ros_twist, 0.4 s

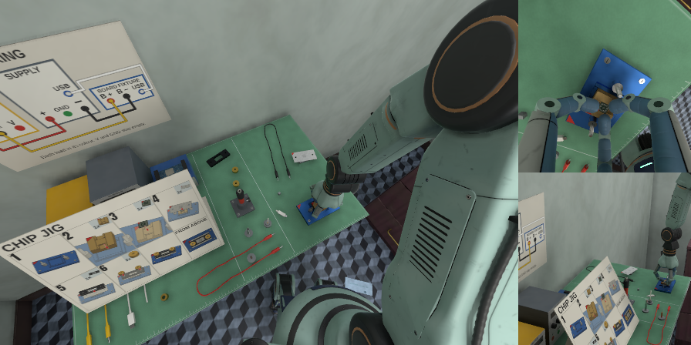R 318 42 22, -1 0 -100, -83 -56 0, 16, tips 0 -17 132, 14 8 132, -13 8 132. Base. Camera 38 219 709, 49 7 -87, 13 -99 0

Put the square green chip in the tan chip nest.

twist: {linear: {x: 0.000, y: 0.000, z: 0.019}, angular: {x: 0.00, y: 0.00, z: 0.00}}
gripper: {position: 0.022}
thumb: {thumb_x: 0.000, thumb_y: 0.000, thumb_z: 0.000}
index: {index_x: 0.002, index_y: 0.001, index_z: 0.001}
middle: {middle_x: -0.003, middle_y: 0.001, middle_z: 0.001}
cmd_vel: {linear: {x: 0.000, y: 0.000}, angular: {z: 0.000}}
